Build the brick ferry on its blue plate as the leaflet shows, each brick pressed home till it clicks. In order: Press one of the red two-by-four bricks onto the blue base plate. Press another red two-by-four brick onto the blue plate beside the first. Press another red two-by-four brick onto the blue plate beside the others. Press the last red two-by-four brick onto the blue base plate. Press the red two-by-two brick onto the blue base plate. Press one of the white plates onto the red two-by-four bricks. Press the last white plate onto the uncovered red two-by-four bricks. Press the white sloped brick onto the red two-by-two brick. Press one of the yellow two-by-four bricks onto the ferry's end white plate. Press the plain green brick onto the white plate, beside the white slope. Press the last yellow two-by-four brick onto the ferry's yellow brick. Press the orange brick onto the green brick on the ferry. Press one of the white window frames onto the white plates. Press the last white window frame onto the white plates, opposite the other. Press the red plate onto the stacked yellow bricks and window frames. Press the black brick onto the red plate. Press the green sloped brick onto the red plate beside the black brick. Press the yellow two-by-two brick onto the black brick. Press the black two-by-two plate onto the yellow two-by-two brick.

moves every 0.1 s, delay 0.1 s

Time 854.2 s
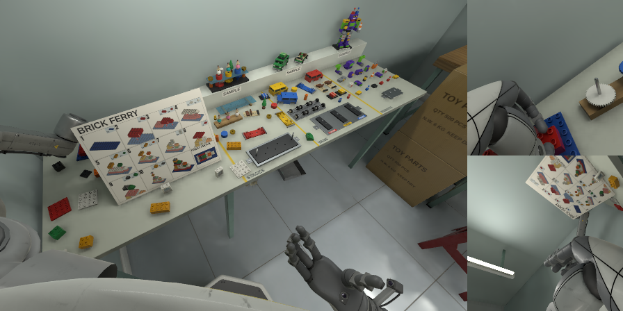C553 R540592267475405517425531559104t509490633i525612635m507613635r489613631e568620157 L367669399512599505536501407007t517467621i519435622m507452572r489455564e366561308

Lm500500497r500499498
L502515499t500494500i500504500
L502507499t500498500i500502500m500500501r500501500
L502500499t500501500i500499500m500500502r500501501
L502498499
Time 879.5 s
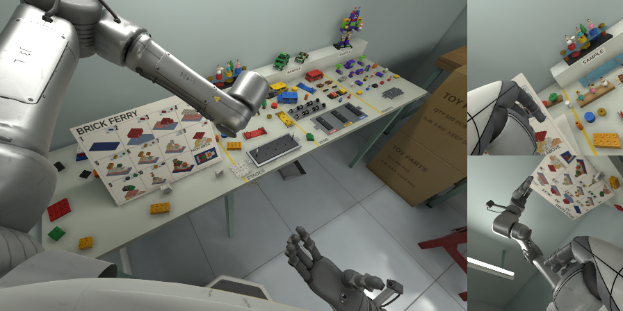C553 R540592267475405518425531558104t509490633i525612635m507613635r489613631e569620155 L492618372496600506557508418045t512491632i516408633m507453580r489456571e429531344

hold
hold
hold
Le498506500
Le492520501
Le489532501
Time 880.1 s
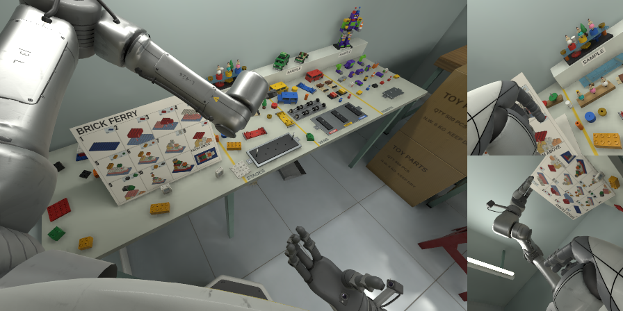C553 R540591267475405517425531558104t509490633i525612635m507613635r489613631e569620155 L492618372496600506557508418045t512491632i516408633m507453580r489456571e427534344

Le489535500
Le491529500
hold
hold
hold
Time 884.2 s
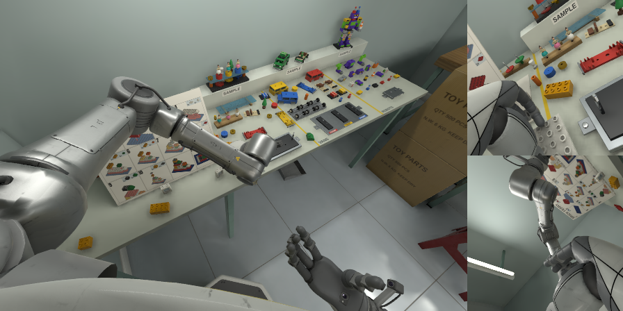C553 R540592267475405517425531558104t509490633i525612635m507613635r489613631e569620155 L504658364500600501559500419029t514482623i517421624m507453573r489456565e438573342

L481451506499501501500m500500497r500499497
L475454509t501493499m500500497r500499497e473464504
L471456510500502501500
L468458510t501493499m500499497r500499498
L465461511499502501500
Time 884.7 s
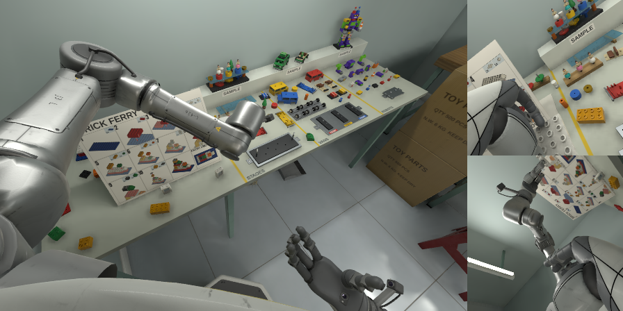C553 R540592267475405518425531558104t509490633i525612635m507613635r489613631e569620155 L493636368499600501557501418029t514482623i517421624m507453569r489455561e426558344

L463463512e464468492
L462465512500501501500
L460468512500502501500
L458470513500502501500
L457472513500502501500e464476480
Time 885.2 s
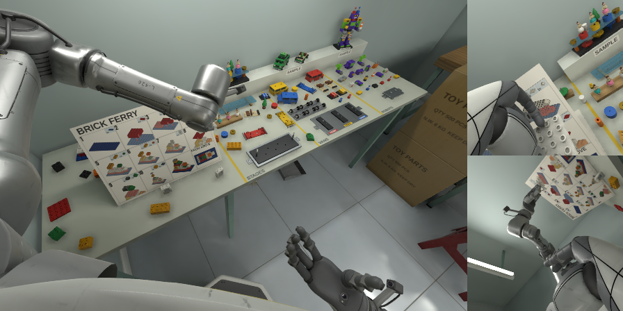C553 R540592267474405517425531558104t509490633i525612635m507613635r489613631e569620155 L469616376498600500554501416029t514482623i517421624m507452568r489454560e400541336

L456473512500502501500
L455475512500502501500
L455477512500502501500
L454480512500502501500
L454482512500502501500e473486473
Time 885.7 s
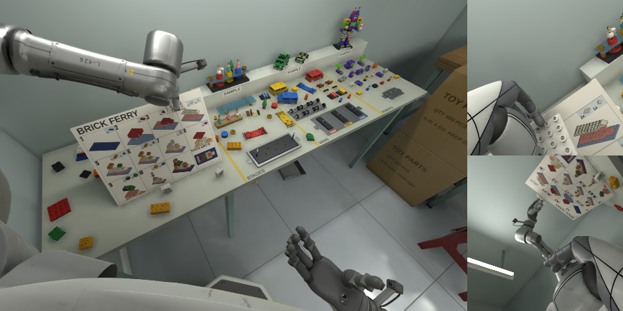C553 R540592267474405517425531558104t509490633i525612635m507613635r489613631e569620156 L444603383497600500550501414029t514482623i517421624m507452568r489454560e381531322

L459486510
L467489508501501501500
L481493504
hold
L501499499500500500500
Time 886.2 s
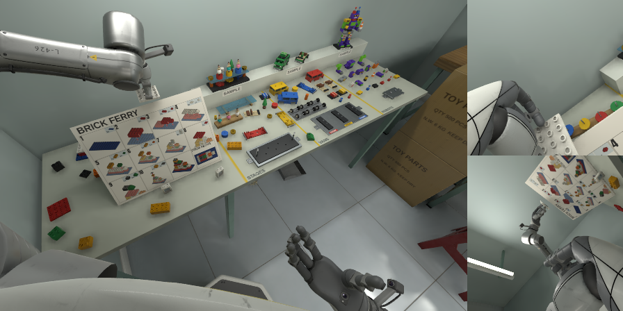C553 R540592267474405517425531558104t509490633i525612635m507613635r489613631e569620156 L430598387496600500549502413029t514482623i517421624m507452568r489454560e374527313

hold
L501499499
Le504490501
Le507480501
Le508477501
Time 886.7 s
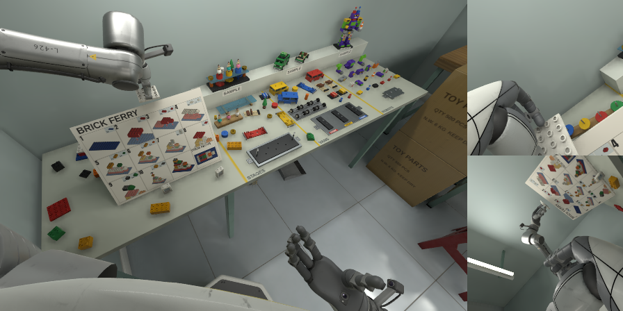C553 R540591267474405518425531558104t509490633i525612635m507613635r489613631e569620155 L430598387496600500549502413029t514482623i517421624m507452568r489454560e374525313

Le509477501
Le510477501
Le511477501
Le512478501
hold
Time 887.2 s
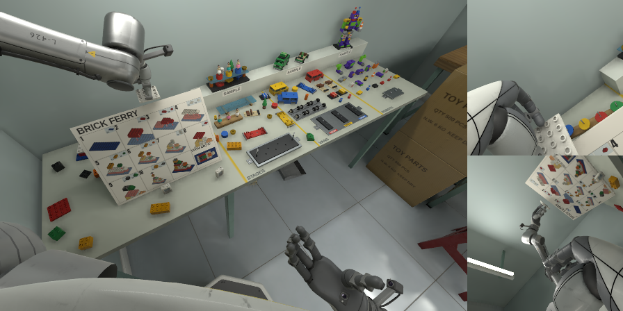C553 R540592267475405518425531558104t509490633i525612635m507613635r489613631e569620156 L430599387496600500549502413029t514482623i517421624m507452568r489454560e379513314

Le503494500
hold
hold
L485496503500501500500e488508492
L469494506500502500500e478511483
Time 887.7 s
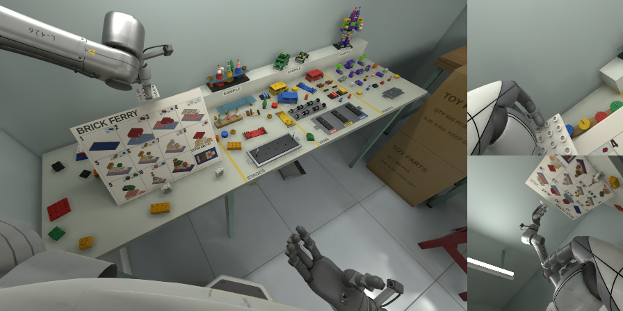C553 R540592267475405518425531558104t509490633i525612635m507613635r489613631e569620156 L429598387496600500548502412029t514482623i517421624m507452568r489454560e381509314

L456495508500502500500e477508478
L451496509500502500500e479506478
L450499509500503500500e481505478
L451503509501503500500
L452508507501502500500
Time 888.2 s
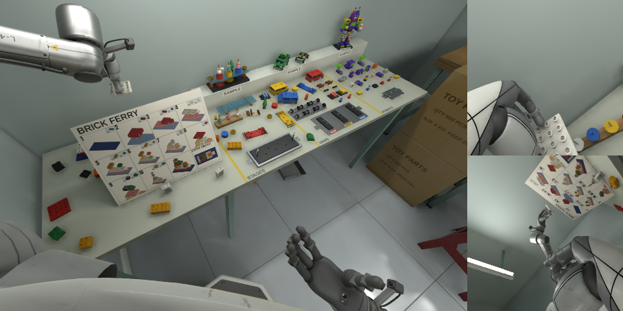C553 R540592267474405518425531558104t509490633i525612635m507613635r489613631e569620156 L402598393496600499544501410029t514482623i517421624m507452568r489454560e368514301

L452512506501502500500
L453518504501503500500
L456523503501503500500
L459529502501502499500
L463533500500502499500
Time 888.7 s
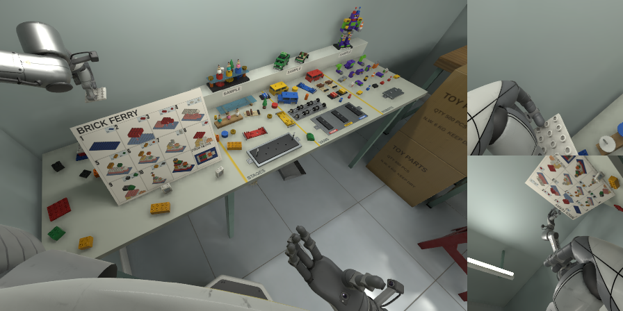C553 R540592267474405518425531558104t509490633i525612635m507613635r489613631e570620156 L379608396497600500540501408029t514482623i517421624m507452568r489454560e364519296

L468538498500502499500
L472541497501502499500
L477544496501502499500
L482547495501502499500
L486549495
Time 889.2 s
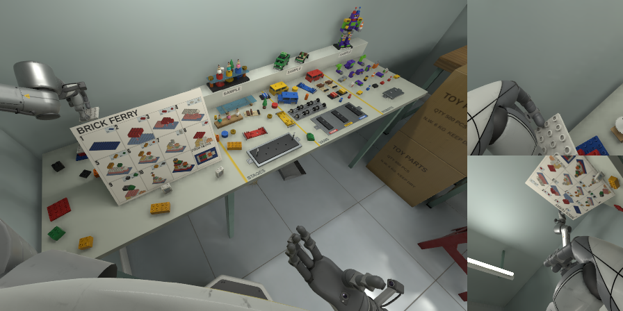C553 R540592267474405518425531558104t509490633i525612635m507613635r489613631e570620156 L361633395499600500535500406029t514482623i517421624m507452568r489454560e362531299

L490549495501501499500
L493547496
L497544497500501500500
L500536497
L501527498501500500500
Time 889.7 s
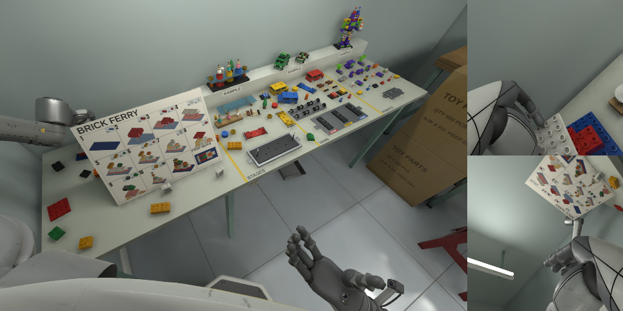C553 R540592267474405518425531558104t509490633i525612635m507613635r489613631e570620155 L357658394500600499534499406029t514482623i517421624m507452568r489454560e363549303

L501514498
hold
hold
hold
L501499500
hold
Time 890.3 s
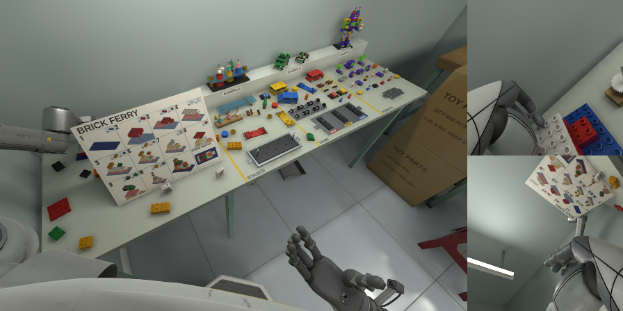C553 R540592267474405518425531558104t509490633i525612635m507613635r489613631e570620156 L357662394500600500534500406029t514482623i517421624m507452568r489454560e363554303

L501500500500500501500
L502501500499500503500
L502502501498500503500
L500504500499500502500e506500508
L500504499e503503504
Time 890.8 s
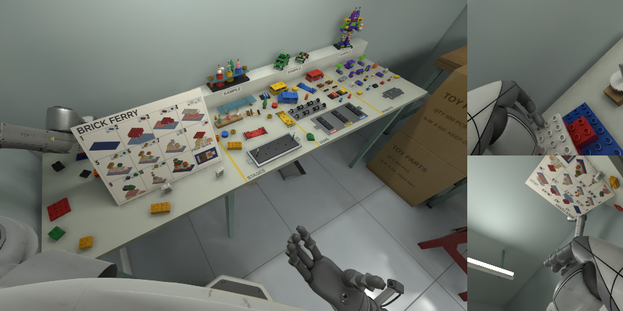C553 R540592267475405518425531558104t509490633i525612635m507613635r489613631e570620156 L357663394497600498534499406029t514482623i517421624m507452568r489454560e365554306

L501503498
L500503498
L500503499
L501506499
L501509499
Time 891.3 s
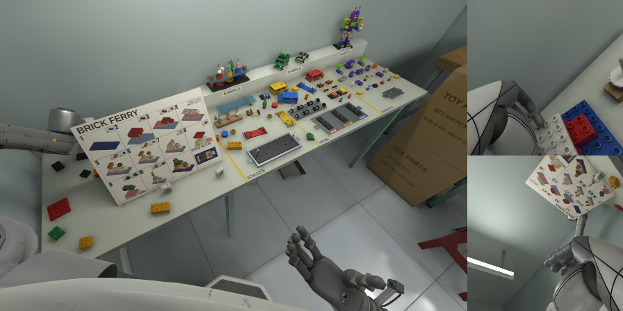C553 R540591267475405517425531558104t509490633i525612635m507613635r489613631e569620156 L357665395497600499534500406029t514482623i517421623m507452568r489454560e365555306

L501513499
L501516498
L501520498
L501524498
L501525498
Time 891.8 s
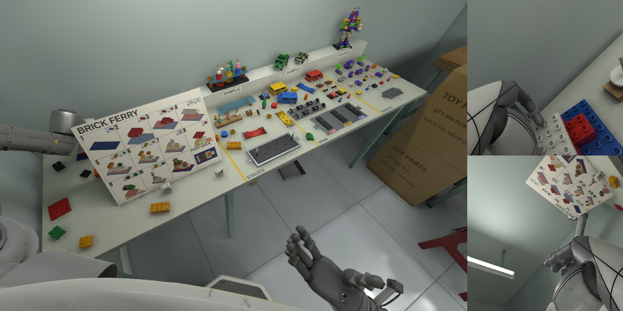C553 R540592267475405517425530559104t509490633i525612635m507613635r489613631e568620157 L356666396497600499534501406031t514483620i517422621m507452568r489454560e365558308

L501525498
hold
hold
L501512499
L501501498
L501500499
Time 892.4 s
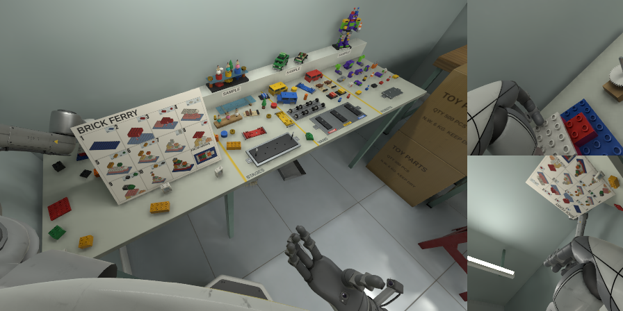C553 R540592267475405517425531559104t509490633i525612635m507613635r489613631e569620157 L356665395497600499534500406030t514482621i517421622m507452568r489454560e364556307

L500501498
L500501496
hold
L500502497
hold
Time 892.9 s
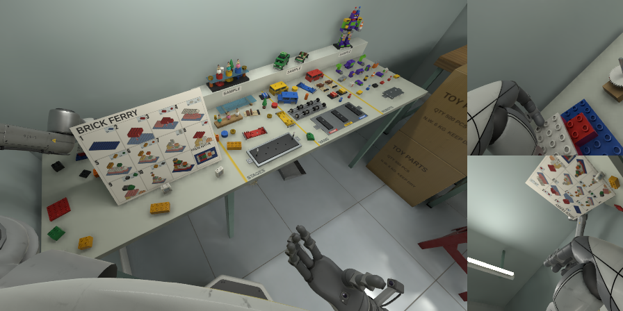C553 R540591267474405517425531558104t509490633i525612635m507613635r489613631e569620156 L357665394497600499534500406029t514482622i517421623m507452568r489454560e365555305

L500503498
L500504498
L500508498
L500512498
L500515498
L500519498
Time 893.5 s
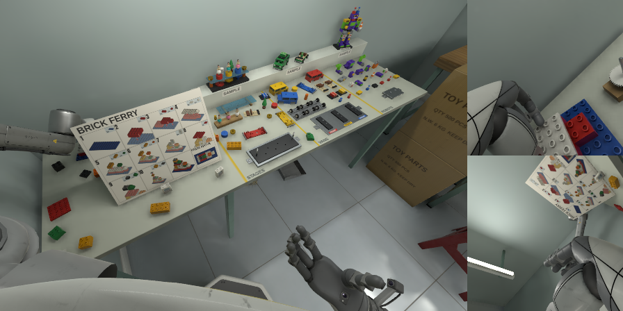C553 R540592267475405517425531559104t509490633i525612635m507613635r489613631e569620157 L356665395497600499534500406030t514482621i517421623m507452568r489454560e364557306

L500523498
L500526498
L501526498
hold
hold
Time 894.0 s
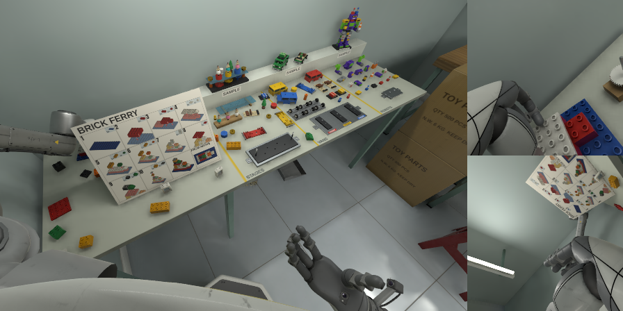C552 R540592267475405517425530559104t509490633i525612635m507613635r489613631e568620158 L355666396497600500534501406031t514483620i517421621m507452568r489454560e364559308

L501513498
L501501498
L500500498e500492501
Le501498501
L500501496
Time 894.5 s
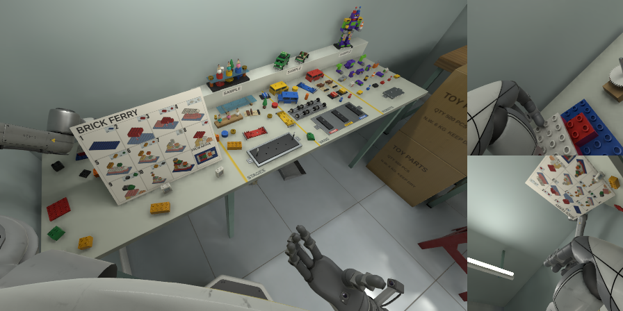C553 R540591267474405518425531558104t509490633i525612635m507613635r489613631e569620156 L357665394497600498534500406030t514482622i517421623m507452568r489454560e365555306

hold
hold
L500503497
L500503498
L500504498
L500508498
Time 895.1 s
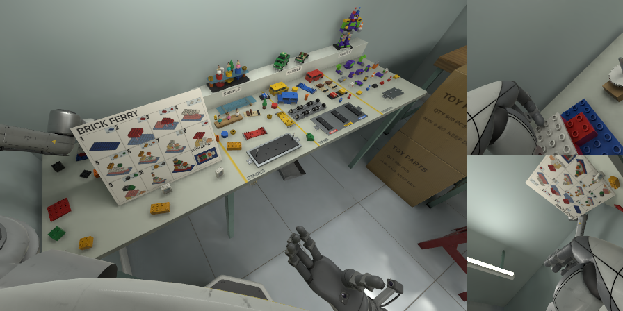C553 R540592267475405517425531558104t509490633i525612635m507613635r489613631e569620156 L357665394497600499534500406029t514481622i517421623m507452568r489454560e365556305

L500512498
L500516498
L500519498
L500523498
L500526497
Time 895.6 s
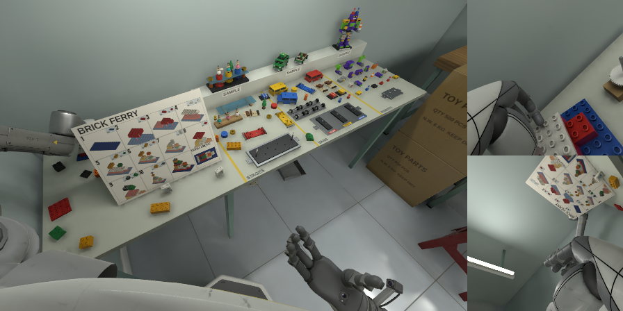C553 R540592267475405517425530559104t509490633i525612635m507613635r489613631e568620157 L356666396497600500534501406030t514483620i517421622m507452568r489454560e364558307

L500526497
hold
hold
L500513498
L501502498
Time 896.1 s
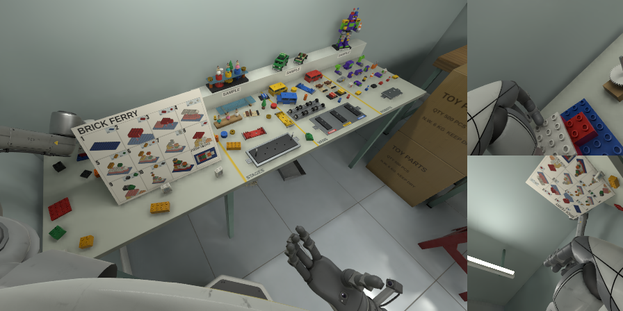C553 R540592267475405517425530559104t509490633i525612635m507613635r489613631e568620157 L356666395497600499534500406030t515482621i517420622m507452568r489454560e364558307

L500500498
L500501497500499500500
L500501496500499501500
L500501496
hold
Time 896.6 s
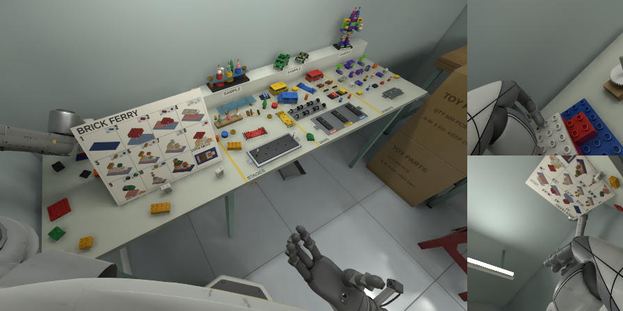C553 R540592267474405518425531558104t509490633i525612635m507613635r489613631e569620156 L357665394496600499534500406029t514481623i517421623m507452568r489454560e364556305

L500502498
hold
L501504499
L501507499
L500511499
L500515498
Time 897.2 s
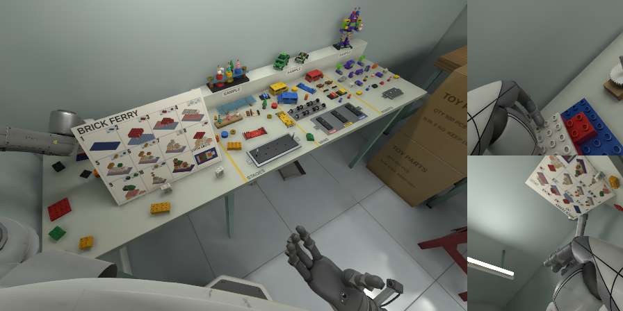C553 R540592267475405517425531559104t509490633i525612635m507613635r489613631e569620157 L356666395496600499534500406030t514482622i517422623m507452568r489454560e365557306

L501518498
L501522498
L501524498
L501524497
hold
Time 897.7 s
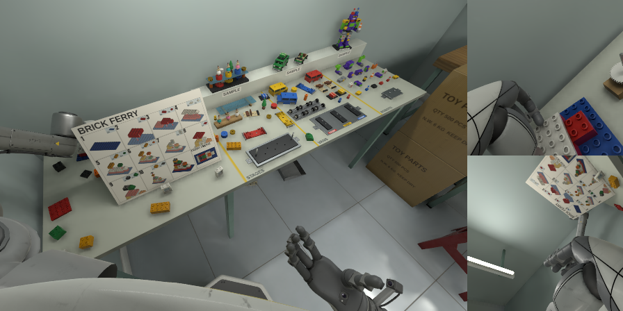C553 R540592267475405517425530559104t509490633i525612635m507613635r489613631e568620158 L355667396496600500535501406031t514483620i517421621m507452568r489454560e364560307

L501522498
hold
L501520498t500494502i500505501
L501510498t500498501i500502501
L501499498t500500501i500500501
L501498499t500501501i500499500
L501498498t500502501
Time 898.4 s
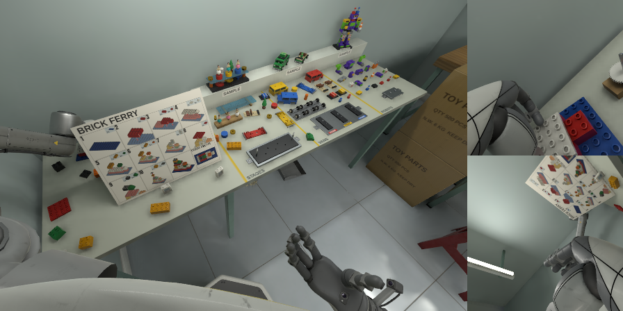C553 R540592267474405517425531558104t509490633i525612635m507613635r489613631e569620156 L356667394497600499534500406030t514483621i517421622m507452568r489454560e365557305

Lt500502502i500498501
L501497498500500500500t499504504i500497503e502496503
L501493499t498507507i500493507m500501504r500501503
L500487500t499505505m500501506r500501506
L500482499i499495505m500500506r500501506
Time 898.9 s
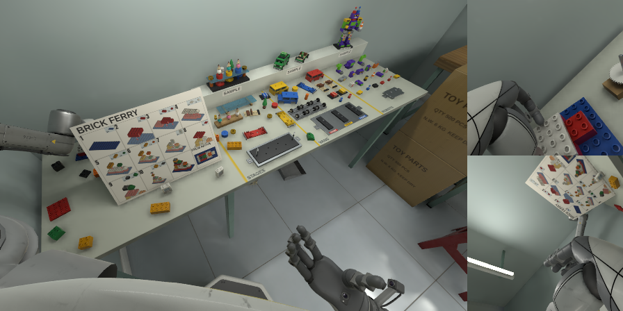C553 R540591267474405518425531558104t509490633i525612635m507613635r489613631e570620156 L357665394497600498534500406037t513488625i517417625m507452568r489454561e365555305

L501480498t500498501m500500507r500501506
L501485498t500497500m500500506r500501505
Li500499500m500501505r500501504
Lt500499500
hold
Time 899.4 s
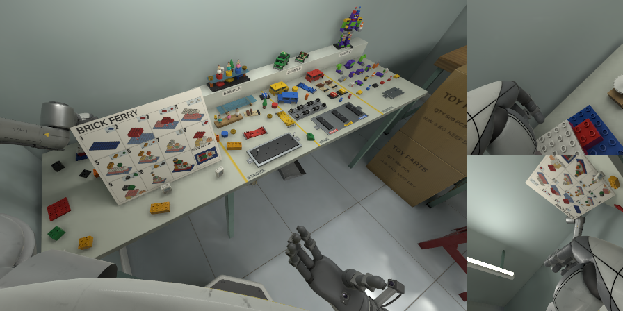C553 R540591267474405518425531558104t509490633i525612635m507613635r489613631e570620156 L357658393497600498535500406039t513487628i516411630m507453579r489456570e364549304

Lm500500501
hold
L502498499
L502498499
hold
hold
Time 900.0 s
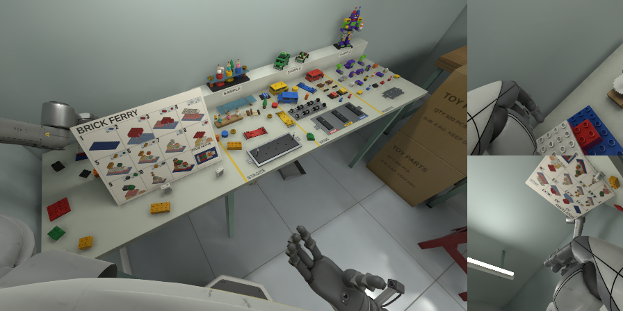C553 R540591267474405518425531558104t509490633i525612635m507613635r489613631e570620156 L357658393497600498534499406039t513487629i516411630m507453580r489457571e364549304

hold
Lt500502501i500497502
Lt498509504i499489505
Lt497517505i500484505
Lt497519503i501486503
Li501489500
hold
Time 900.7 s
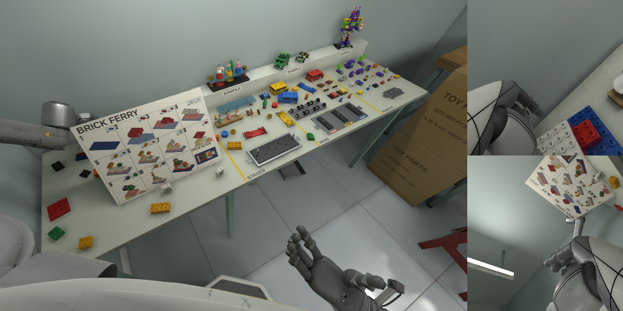C553 R540591267474405518425531558104t509490633i525612635m507613635r489613631e570620156 L357658393497600498535499406069t509508633i516391635m507453580r489457571e364549304

Lt500502500i500497499
hold
L500497499500499500500t501496500i500501500
L495491499500496500500t501492500i500502500
L489484499500493499500t502490501i500504500
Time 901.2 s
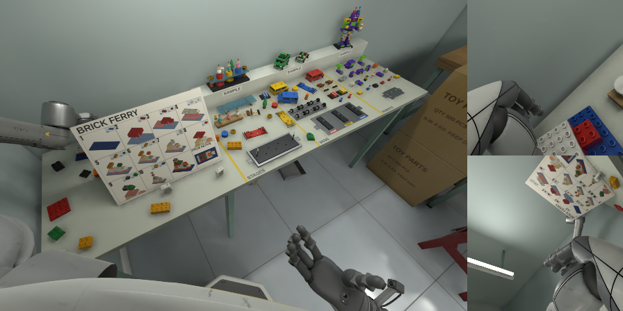C553 R540591267474405518425531558104t509490633i525612635m507613635r489613631e570620156 L356657393497600498537499407065t510505634i516394636m507453580r489457571e364547304

L481478499501490499500t502490500i500506499
L474475498501488498500t502490500i500504498
L468474496501486498500t502489500i500503498
L465475495501485499500t502490500i500504499
L464477492501484499500t501495500i500507500e499486496
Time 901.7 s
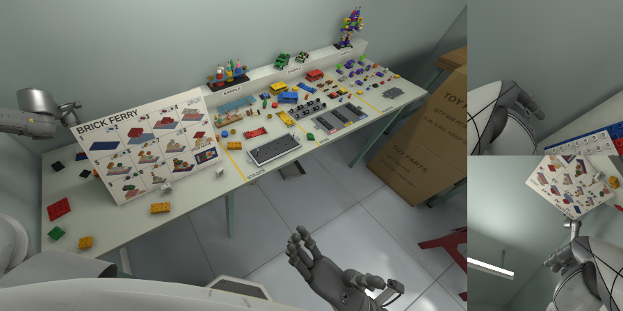C553 R540591267474405518425531558104t509490633i525612635m507613635r489613631e570620156 L341644392501600500558499418045t512489634i517402635m507453580r489457571e363539301

L465479491501484498500t501496500i500506500e499489497
L468484489501486499500i499506500
L474489489501488499500i499505500
L486493493501493500500t500494500i500508500m500500499
L496497497t500502500i501501500m500499500
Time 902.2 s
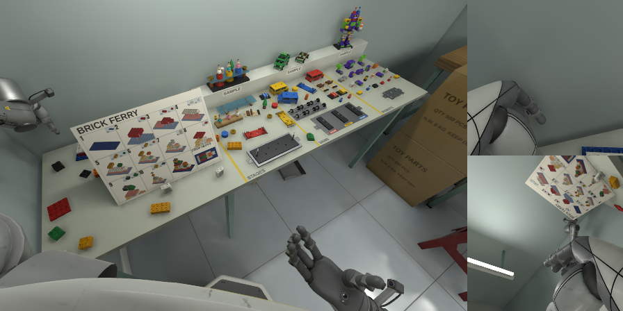C553 R540592267474405518425531558104t509490633i525612635m507613635r489613631e570620156 L326638388504600502575498434037t513485634i516411635m507453580r489457571e362536299

Lt500501500i501503500
Li500499500m500500501
hold
hold
Li500499500e504496506
Le507492509
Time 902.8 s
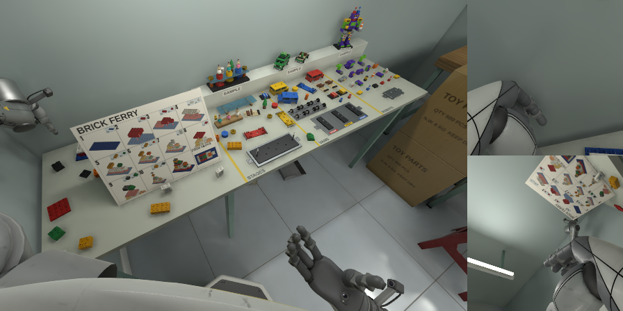C553 R540592267474405518425531558104t509490633i525612635m507613635r489613631e570620156 L326638388503600502575499434036t513485634i516414635m507453581r489457571e362535299

Le508492511
Le508493510
hold
hold
hold
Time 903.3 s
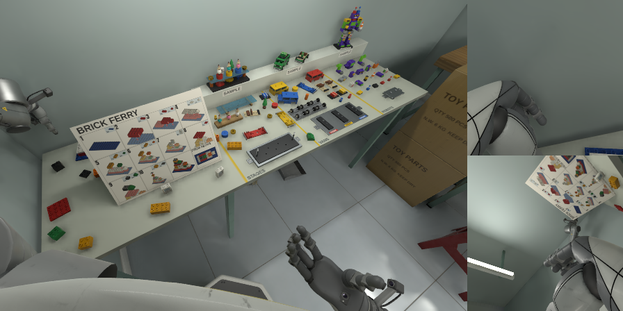C553 R540591267475405518425531558104t509490633i525612635m507613635r489613631e570620156 L326638388503600502575499434037t513486634i516413635m507453581r489457571e364532303

B500497501
B502490505
B504480510
B505471514
B506463517
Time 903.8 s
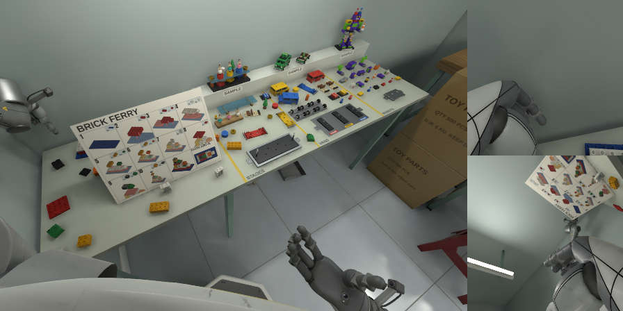C553 R541591267474405518425531559104t509490633i525612635m507613635r489613631e574620156 L327638388504600502575499434037t513486634i516413635m507453581r489457571e368532301

B508455521
B509448524
B510443527
B511439529
B513436531
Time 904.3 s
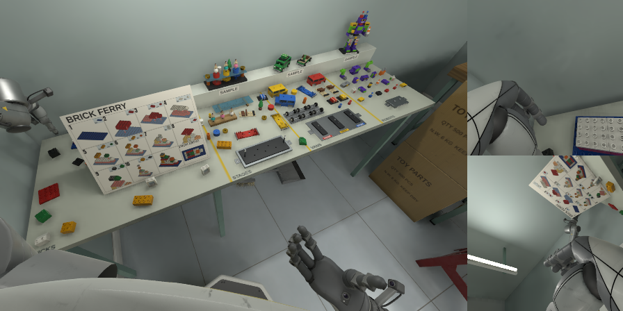C553 R541592267475405518425531558104t509490633i525612635m507613635r489613631e575620157 L326638388503600502575499434037t513486634i516413635m507453581r489457571e368532301

B513434531
B513432532
B512433531
B512435531
B511439529
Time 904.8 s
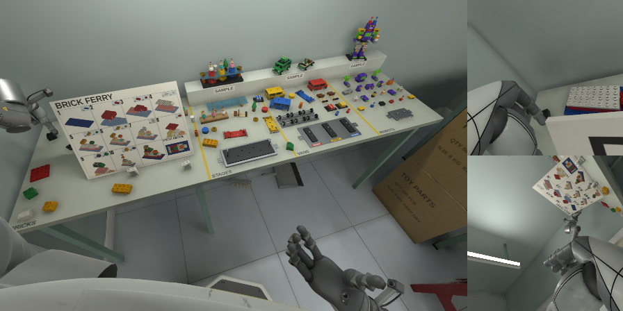C553 R540592267475405517425531558104t509490633i525612635m507613635r489613631e574620157 L326637388503600502575499434037t513486634i516413635m507453581r489457571e367532301

B511443527
B510449524
B508455521
B506463517
B505472514
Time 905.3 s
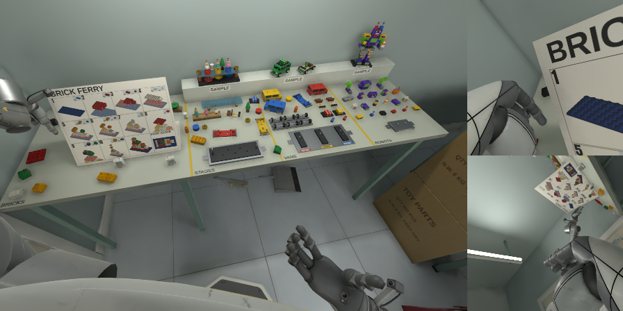C553 R540592267475405518425531558104t509490633i525612635m507613635r489613631e569620156 L325637388503600502575499434037t513486634i516413635m507453581r489457571e364532303

B503481510
B502490505
hold
hold
hold
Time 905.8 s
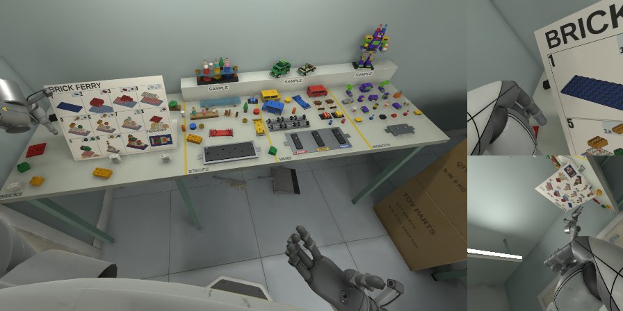C553 R540592267474405517425531558104t509490633i525612635m507613635r489613631e569620156 L325637388503600502575499434037t513486634i516413635m507453581r489457571e364532303

hold
hold
hold
hold
hold
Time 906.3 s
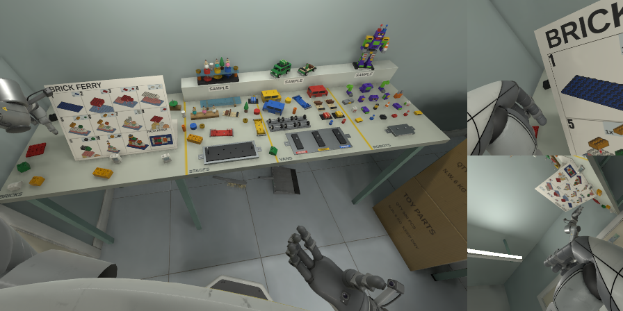C553 R540592267475405518425531558104t509490633i525612635m507613635r489613631e570620156 L326637388503600502575499434037t513486634i516413635m507453581r489457571e364532303

L487496492501493499500e496502494
L473494483502486498500e491505488
L464495474503481498500e487508481
L462499469504478498500e486511479
L463504466504477499500e489510482
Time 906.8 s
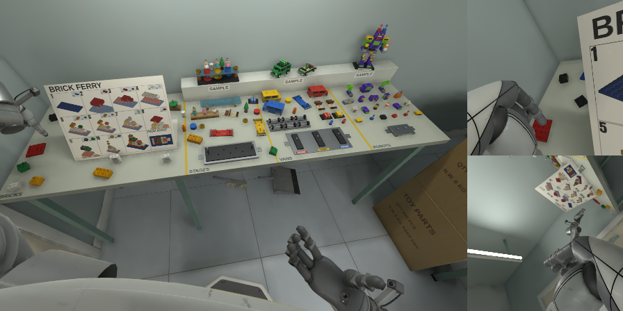C553 R540592267474405518425531558104t509490633i525612635m507613635r489613631e570620156 L314636380505600507588499452037t513486634i516413635m507453581r489457571e359535295

L467509464504477499500
L472514462505477499500
L475518460505478500500
L479522460505479501500
L483525460505480501500
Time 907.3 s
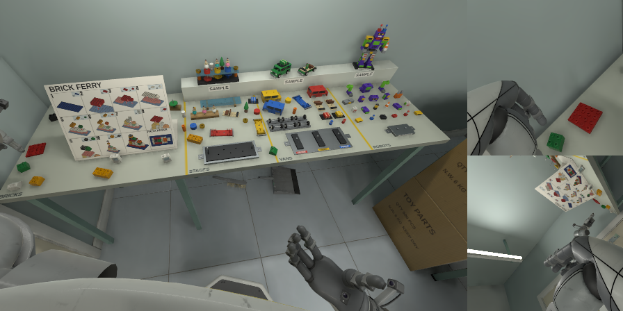C553 R540591267474405518425531558104t509490633i525612635m507613635r489613631e570620156 L297644361502598517600499493037t513486634i516413635m507453581r489457571e356539289

L488526463504481500500
L492525467504483501500
L495521476503486501500
L498516485502489501500
L500508493
